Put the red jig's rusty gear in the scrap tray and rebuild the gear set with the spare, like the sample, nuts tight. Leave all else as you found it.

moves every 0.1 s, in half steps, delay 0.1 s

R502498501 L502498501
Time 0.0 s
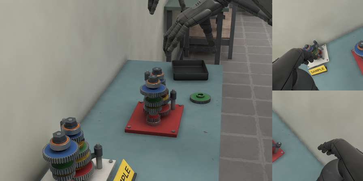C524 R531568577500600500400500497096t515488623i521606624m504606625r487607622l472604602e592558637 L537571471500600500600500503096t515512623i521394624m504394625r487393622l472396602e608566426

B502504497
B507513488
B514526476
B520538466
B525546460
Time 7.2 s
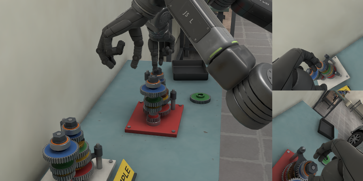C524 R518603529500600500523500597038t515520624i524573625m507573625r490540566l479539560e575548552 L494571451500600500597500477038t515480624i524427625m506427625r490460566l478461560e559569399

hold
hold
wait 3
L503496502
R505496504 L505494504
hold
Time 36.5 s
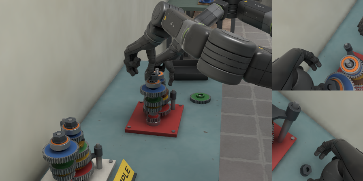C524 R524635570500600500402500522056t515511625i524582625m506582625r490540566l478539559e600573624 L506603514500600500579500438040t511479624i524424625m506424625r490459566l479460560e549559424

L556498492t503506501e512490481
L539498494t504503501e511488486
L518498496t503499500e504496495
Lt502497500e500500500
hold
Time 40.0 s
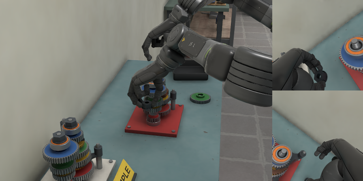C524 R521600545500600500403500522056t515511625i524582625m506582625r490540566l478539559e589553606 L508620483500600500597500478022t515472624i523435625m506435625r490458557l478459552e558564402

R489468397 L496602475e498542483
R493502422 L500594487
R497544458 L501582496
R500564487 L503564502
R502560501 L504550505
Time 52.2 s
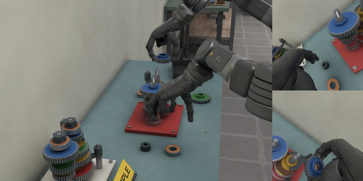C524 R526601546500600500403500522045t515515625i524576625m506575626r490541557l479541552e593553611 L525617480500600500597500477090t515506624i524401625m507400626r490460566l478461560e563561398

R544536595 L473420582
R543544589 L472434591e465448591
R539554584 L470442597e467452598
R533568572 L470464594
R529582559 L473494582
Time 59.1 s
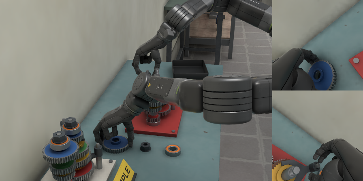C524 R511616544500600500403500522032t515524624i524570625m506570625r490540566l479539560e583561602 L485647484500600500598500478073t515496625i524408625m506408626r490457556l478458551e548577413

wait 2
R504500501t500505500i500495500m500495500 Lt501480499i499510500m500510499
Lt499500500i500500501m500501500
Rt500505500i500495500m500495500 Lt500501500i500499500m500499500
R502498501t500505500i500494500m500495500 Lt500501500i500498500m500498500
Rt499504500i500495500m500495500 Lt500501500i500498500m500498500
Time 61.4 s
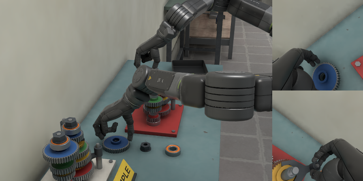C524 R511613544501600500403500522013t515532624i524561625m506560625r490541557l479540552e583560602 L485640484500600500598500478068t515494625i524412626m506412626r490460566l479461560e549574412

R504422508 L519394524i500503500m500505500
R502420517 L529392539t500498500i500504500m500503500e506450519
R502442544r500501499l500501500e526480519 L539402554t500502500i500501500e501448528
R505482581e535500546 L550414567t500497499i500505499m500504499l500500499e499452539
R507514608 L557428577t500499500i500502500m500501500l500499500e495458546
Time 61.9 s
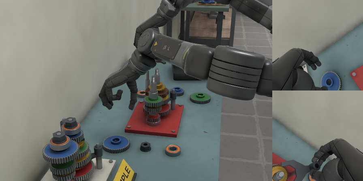C524 R511595549500600500403500522013t515532624i524561625m506560625r490542556l478541551e589553606 L491614493499600500598501478049t515486625i524421626m506422626r490460566l479461560e551560417

R507532615 L564444585501502498500t500495499i500504499m500503499e494460555
R504534615 L566452589t500500501i500499500m500499500e496460559
R505534611 L566458589t500501500i500499500e495462571
R506540606 L569462589t500501500e498462576
R506550602 L569460589l500501500
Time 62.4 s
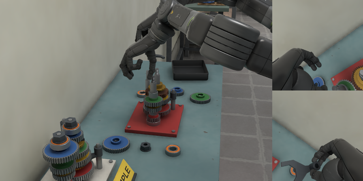C524 R512603575500600500403500522013t515532624i524561625m506560625r490542556l478542551e599560619 L506602512500600500597500477045t515483625i524423625m506424625r490460566l478460560e550552429

R505568594 L560486577
R504580578 L541524555
R503594560 L524562531
R501602538 L510576510
R502600521e504538511 L504574498e484528508
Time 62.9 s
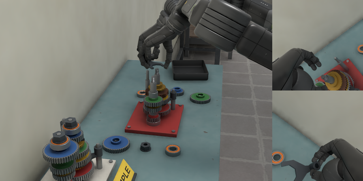C524 R513624598501600500403501522013t515532624i524561625m506560625r490542556l478542551e608574629 L519606530500600500597500477045t515483624i524423625m506423625r490460566l478461560e548550444

R502590507e499532504 L501562496e488524506
R504574501e494528501 L502542497
R504560498e491528498
R501540498e494516498 L501504498
hold
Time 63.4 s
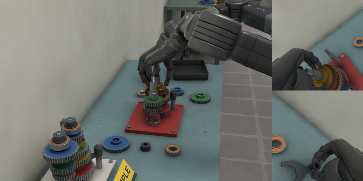C524 R514643600501600500403501522013t515532624i524561625m506560625r490542556l478542551e607580630 L519617529500600500597500477045t515483624i524423625m506423625r490460566l478461560e546554445

hold
hold
hold
R500498497
R499498494 L501498496
hold
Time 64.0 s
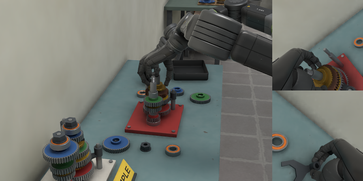C524 R513645600500600500403500522013t515532624i524561625m506560625r490542556l478542551e607580629 L518617529500600500597500477045t515483624i524423625m506423625r490460566l478461560e546554445

hold
hold
Rt501515495i499492497m500493497 Lt500497500i500503500m500503500
R501496498t500505499i500497499m500498499 L501500496t500495500i500505500m500505500
Rt500499500i500501500m500501500 Li500505500
Rt500499500i499502500m500501500 Lt500496500i500505500m500505500
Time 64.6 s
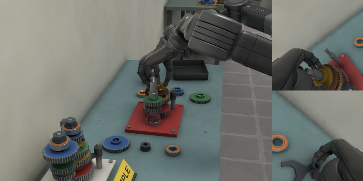C524 R513645600500600500403500522015t515531625i524561625m506561625r490542556l478542551e607580629 L518618529500600500597500477037t515480624i524427625m506427625r490460566l478461560e546554444

Rt500499500i499502500m500502500 Lt500496500i500505500m500505500
Rt500498500i500502500m500502500 Li500505500m500505500
Rt500495500i500506500m500507500r500499501l500499501 Lt501500500i500501500m501500500
R501496498t500489500i500511500m500511500r500497503l500500503 Lt501491499i499504499m500503499r500500499l501499499
Rt500485500i500515500m500515500r500498506l500499504 Lt502482496i499508498m500507497r500500497l501500497
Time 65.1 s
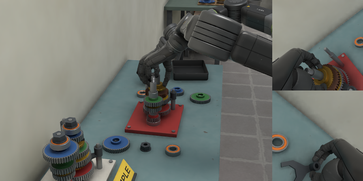C524 R513645600500600500403500522024t515527625i524566625m506566625r490542557l478541552e607580629 L518618529500600500597500477034t515479625i524430626m507430625r490460566l478461560e546554444

R501492498t500483500i500517500m500517500l501497504 L503494500t502476493i499511497m499510496
R502472497t500482500i500517500m500518500l501498505 L501474498r500500497l501500497
R502444497t500482500i500518500m500518500r500500502 L501450498t502477493i498513496m499512496r500500497l501499497
R503414490m500513500r500500502 L501428498t502478494
R503394480r500500502l500500502 L502420497i498513497r500500497l500500498
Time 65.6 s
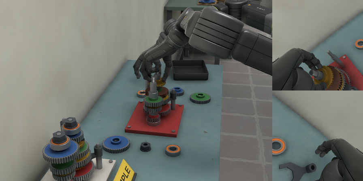C524 R513638600500600500403500522076t515501625i524592626m506592626r490540563l479539558e607579629 L518612529500600500597500477030t515476624i524431625m506432625r491460561l479460555e547552444

R504388461r500500502 L499414494r500500497l500500498e520464497
R507394443r500500502 L494416485
R507408423500500500500e478452473 L472436454e510482493
R508422409r500500501e468454466 L450464423m500510497r499499498l500499498
R510440393e461456459 L436486402
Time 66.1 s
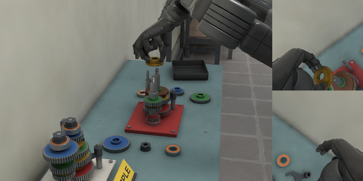C524 R514613587500600500403500522084t515497625i524596626m506596625r490540565l478539560e605568626 L515594524500600499597500477030t515476624i524431625m505432625r491460558l479460553e551545440

R510454386 L433494395
R512462384 L434498398
R513466385 L435498399t501477493r500498499l500499499
R513468385 L437500401e510526443
R512468384 L437498403e514520448
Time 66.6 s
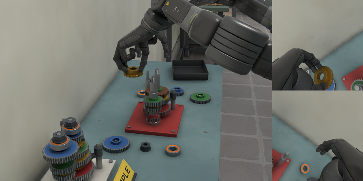C524 R516603559500600500403500523084t515497625i524596626m506596625r490540566l478539560e595558615 L497594499500600500597500477030t515476624i524431626m505432625r490458556l478459551e552552421

R512468384 L450500423
R511474388 L465504447
R510502406 L482502474
R509534432
R506562465
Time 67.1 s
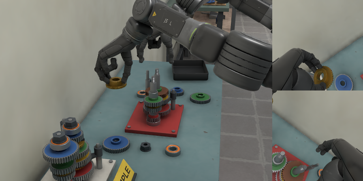C524 R518600532500600500403500523084t515497625i524596626m506596625r490540566l478539560e584551597 L487595484500600501597500477030t514476624i524431626m505432625r490457556l478458551e555556412

R506576489
R504582501 L505496504
R503580502
R502570501e487530500
R503556500e490524497 L503496500
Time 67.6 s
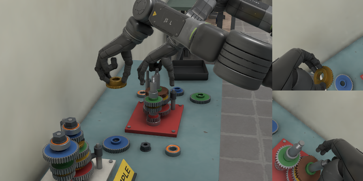C524 R518619529500600500403500522084t515497625i524596626m506596625r490540566l478539560e578559594 L487595484500600500597500477030t514476624i524431626m505432625r490457556l478458551e555556412

R502532501e494514498
hold
hold
hold
hold
hold
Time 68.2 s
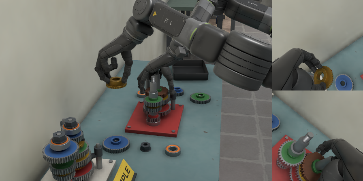C524 R518625529500600500403500522084t515497625i524596626m506596625r490540566l478539560e577562594 L487594484500600500597500477030t514476624i524431626m505432625r490457556l478458551e555557412

R503498502
R504498505 L504496505
hold
L504496505
hold
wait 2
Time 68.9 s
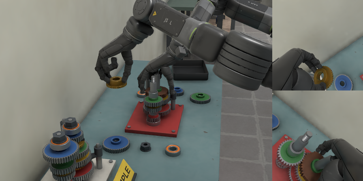C524 R518625529500600500403500522084t515497625i524596626m506596625r490540566l478539560e577562594 L487595485500600500597500477030t514476624i524431626m505432625r490457556l478458551e554557413

Rt500503500i500496500m500495500
R504500501
Rt500503500i500496500
Rt500503500i500496500m500495500
R502498501t500503500i500496500m500495500
Rt500503500i500496500m500495500
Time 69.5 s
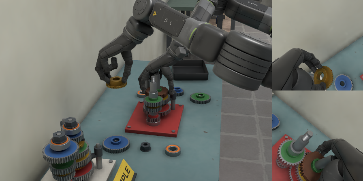C524 R518625529500600500403500522074t515501625i524591626m506590626r490540566l478539560e577562594 L487595485500600500597500477030t514476624i524431626m505432625r490457556l478458551e554557413

Rt500503500i500496500m500501500
Ri500501500
Rt500516500i499492500m500491499r500500499l501500499
Rt502534496i499482499m500481497r500500497l501500497
Rt503548489i498473497m499474494
Rr500500497
R503492502t504549488i498473497m499474494r500500497l501500497
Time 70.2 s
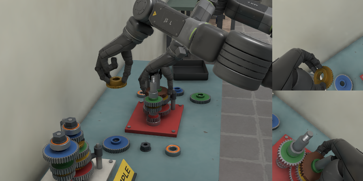C524 R518625529500600500403500522067t515506625i524588625m506588625r490540563l479539557e577562594 L487595485500600500597500477030t514476624i524431626m505432625r490457556l478458551e554557413

R503486502
R502476501r500500497
R502466501r500500497l500500498
R502450501
R504440501
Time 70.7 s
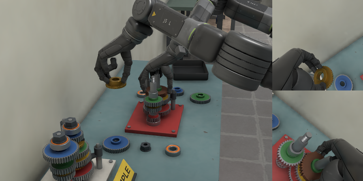C524 R518624529501600500403501522066t515506625i524588626m506587625r490540560l479539554e578561594 L487595485500600500597500477030t514476624i524431626m505432625r490457556l478458551e554557413

R503424500i498473496r500501498l500501498
R502422501
R502422501
R503428502r499502499l500501499
R505426504
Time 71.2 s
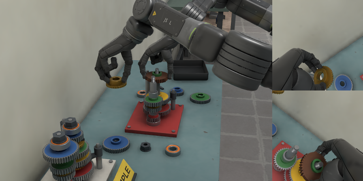C524 R518608529500600500403500522066t515506625i524587625m505587626r491540557l479540552e581553594 L487594485500600500597500477030t514476624i524431626m505432625r490457556l478458551e555556413

R509430512
R521456546500506500500
R535478581500512500500
R544498605500516500500e551504575
R548506610500516500500e557512580
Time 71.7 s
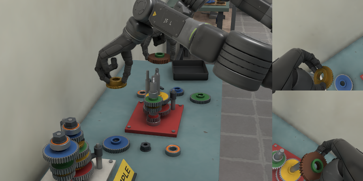C524 R523596540500600500404500528066t515506625i524587625m505587625r490542556l478541551e590550604 L487595484500600500597500477030t514476624i524431626m505432625r490457556l478458551e554556413

R549512609500516500500e563516579
R547514607500516500500e567520575
R547512607501516498500e570522570
R547512607501518498500e573528567
R547510607500516500500e576534562
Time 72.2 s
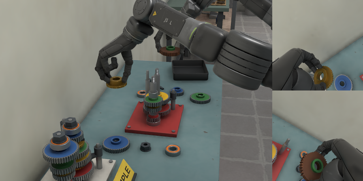C524 R535601567500600500409500541066t515506625i524587625m505587625r490542556l478541551e607556623 L487595485500600500597500477030t514476624i524431626m505432625r490457556l478458551e554556413

R547512607500516500500e581536558
R547512607500516500500e582540551
R548512606501516498500e584540545
R548512606501516498500e584542538
R546512606500518500500e586542532
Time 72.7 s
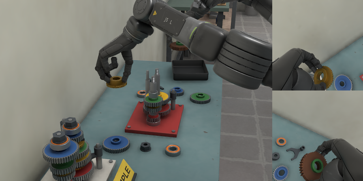C524 R545604591499600500415500552066t515506625i524587625m505587625r490542556l478541551e624564633 L487594485500600500597500477030t514476624i524431626m505432625r490457556l478458551e554556413

R544514605500518500500
R545520603500518500500
R544536595501516498500
R538556586503516500500t502549488m501475494r500501499l500501500
R529576564502510501500
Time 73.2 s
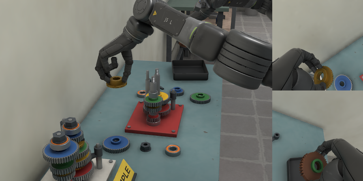C524 R557611618500600499423500564066t515506625i524587625m505587625r490542556l478541551e645576639 L487594485500600500597500477030t514476624i524431626m505432625r490457556l478458551e554556413

R522588544
R513578522
R505558506
R501528498
Rt505549488
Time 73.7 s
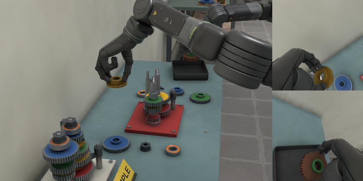C524 R561631629500600500426500568066t514506625i525587625m507587625r490543556l478542551e655584639 L487594485500600500597500477030t514476624i524431626m505432625r490457556l478458551e554557413

hold
R502494497
hold
R501504498
R501520498500502500500
R500538497t506549488i496473497
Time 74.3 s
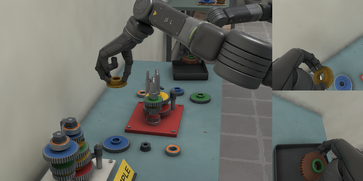C524 R561633629499600500426500568066t514506625i525587625m507587625r490543556l478542551e655585639 L487594485500600500597500477030t514476624i524431626m505432625r490457556l478458551e554556413

R500548497
R500548497501500498500
R500542497
R500528497
hold
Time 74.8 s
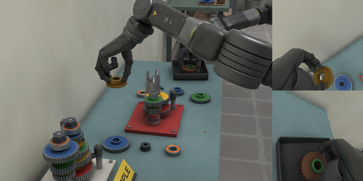C524 R561645629500600500427500568067t517506625i523588626m507587625r490543556l478542551e653586640 L487594485500600500597500477030t514476624i524431626m505432625r490457556l478458551e554556413

hold
Lt501478494m501511496
hold
R501506498t501538493i498479498m500481496
R501504498t500513500i499493500m500493500
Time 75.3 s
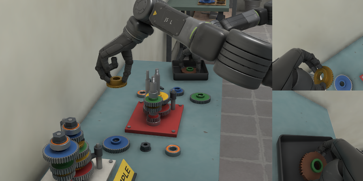C524 R561647629500600500427500568067t517506625i523587626m507587625r490543556l478542551e652586640 L487594485500600500597500477030t514476624i524431626m507432625r490457556l478458551e554556413

Rt500499500i500501500m500501500
Ri500502500m500502500
Rt500499500i500503500m500503500
Ri500503500m500503500
Rt500496500i500506500m500507501r500499501l500499501 Lt503477494m499511496
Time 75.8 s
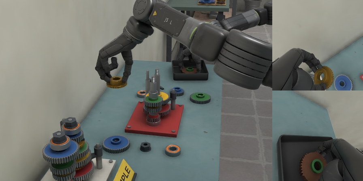C524 R560647629500600500427500568072t517502625i523589626m506588625r490543556l478542551e652586640 L487595485500600500597500477030t514476624i524431625m507432625r490457556l478458551e554557413

R503502500t499494500i500509500m500510501r500499502l500500503
R504496498t499493499i500509499m500511500r500498506l501498505
R504478498t499497500i500502500m501510500r500499504l501499503
R502454497t499500500m500506500l501498505
R501432478m500499500r500498503
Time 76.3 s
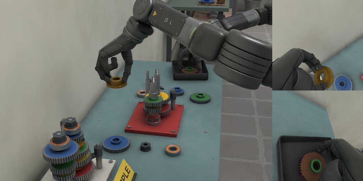C524 R561644629500600500427500568089t516495624i523598625m507600625r490541561l478540555e653586640 L487595485500600500597500477030t515476624i524431626m506432625r490457556l478458551e554557413

R503426452500496500500m500496500r500498503l500499504e486482502
R504448421500494500500t500501500i500499500r500499503e469476502
R504478398500492500500r500500502e452474501
R504498388500492500500e434474498
R503500385500492500500r500501501l501500500e423470493
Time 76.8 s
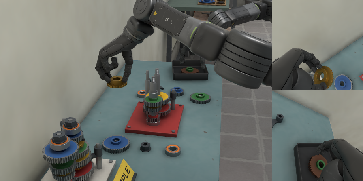C524 R561633612500600500424500565085t515497625i523596626m507597625r490539564l478539560e648582640 L487595485500600500597500477030t515476624i524431626m506432625r490457556l478458551e554556413

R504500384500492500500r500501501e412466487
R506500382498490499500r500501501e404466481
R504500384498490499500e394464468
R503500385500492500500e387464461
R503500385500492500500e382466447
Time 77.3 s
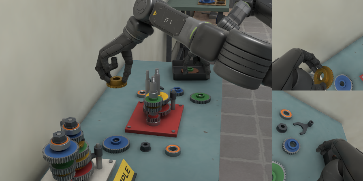C524 R561634580500600500419500559084t515497625i523596626m507597625r490540566l479539560e619571634 L487594485500600500597500477030t515476624i524431626m506432625r490457556l478458551e554556413

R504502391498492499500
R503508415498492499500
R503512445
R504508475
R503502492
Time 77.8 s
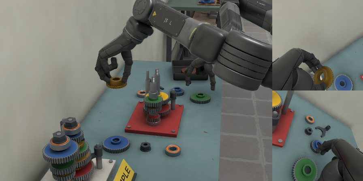C524 R561636562500600500416500555084t515497625i523596626m507597625r490540566l479539560e601568623 L487595485500600500597500477030t515476624i524431626m506432625r490457556l478458551e554557413

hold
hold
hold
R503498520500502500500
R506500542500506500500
